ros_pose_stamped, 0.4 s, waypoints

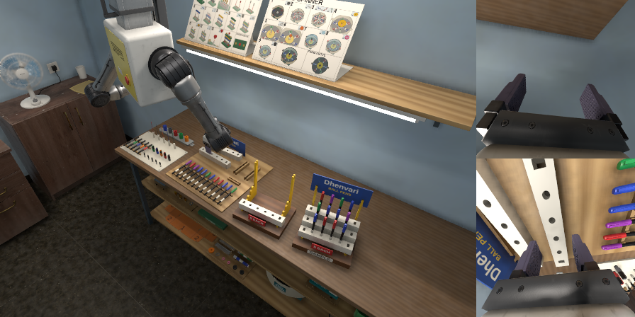R 300 17 88, -1 0 -100, -96 -28 1, 54. L 271 409 305, 69 19 -70, -27 96 0, 94. Base. Camera -344 -1259 1171, 42 65 -63, 84 -55 -1
right_pose: {position: {x: 0.3000, y: 0.0174, z: 0.0881}, orientation: {x: 0.799, y: -0.602, z: -0.001, w: 0.003}}
right_gripper: {position: 0.0538}
left_pose: {position: {x: 0.2714, y: 0.4094, z: 0.3049}, orientation: {x: -0.123, y: 0.913, z: 0.053, w: 0.386}}
left_gripper: {position: 0.0940}
base: {forward: 0.0000, left: 0.0000, turn_left: 0.000}

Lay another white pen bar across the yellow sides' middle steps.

right_pose: {position: {x: 0.2993, y: 0.0169, z: 0.0436}, orientation: {x: 0.799, y: -0.601, z: -0.001, w: 0.001}}
left_pose: {position: {x: 0.2713, y: 0.4088, z: 0.3046}, orientation: {x: -0.123, y: 0.913, z: 0.053, w: 0.386}}
base: {forward: 0.0001, left: 0.0000, turn_left: 0.000}
